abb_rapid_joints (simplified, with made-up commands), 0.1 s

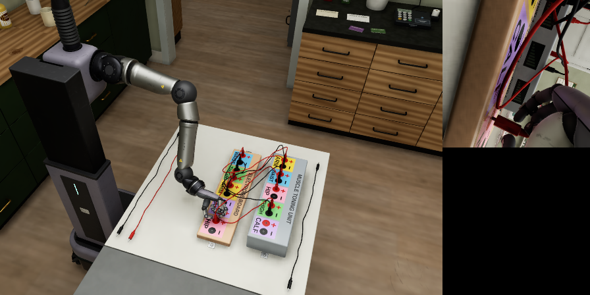R joints -29 90 86 85 8 57 -29, -190 -655 47, -75 -42 -51, 40 -90 15, 10, tips 14 24 90, 15 55 91, 5 37 60, -8 34 53. Torso joints 828. Base. Camera -943 -949 1185, 67 25 -69, 35 -94 1
MoveAbsJ [-29.2,90.1,85.9,85.0,8.2,57.3,-29.0], v10, fine, tool0;
g_MoveTo 9.8;
Set_thumb [13.9,23.7,90.3];
Set_index [14.7,55.2,91.4];
Set_middle [5.3,36.9,60.2];
Set_ring [-8.4,34.5,53.1];
Set_torso [827.8];
Set_base [0.0,0.0,0.0];

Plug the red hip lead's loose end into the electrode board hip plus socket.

MoveAbsJ [-29.4,93.7,84.9,87.3,5.2,52.1,-30.2], v150, fine, tool0;
g_MoveTo 10.1;
Set_thumb [14.2,23.9,90.0];
Set_index [14.7,55.0,91.4];
Set_middle [5.3,37.1,61.9];
Set_ring [-8.4,34.0,55.6];
Set_base [-0.1,0.0,0.0];
